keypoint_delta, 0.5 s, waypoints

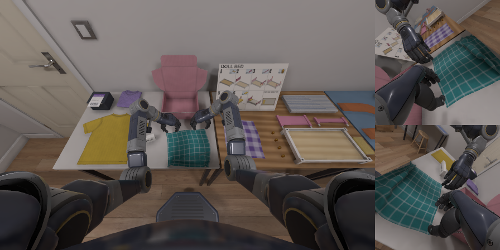R 76 637 408, -1 100 -1, -100 -1 -5, 53, tips 15 12 125, 21 80 126, 4 80 125, -12 80 121, -28 82 109. L -96 642 392, 2 100 0, -99 2 -17, 39, tips 16 -23 124, 21 -76 125, 4 -80 124, -12 -79 121, -27 -81 109. Base. Head 0 56. Camera 1486, 0 83 56, 100 0 0

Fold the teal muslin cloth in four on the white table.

R502532511478501501513500499t500509499i500492500m500496499r500496500l500498500 L500529505495501501504501502t499506501i500500501m500504501r500502500l500503500 B500500500
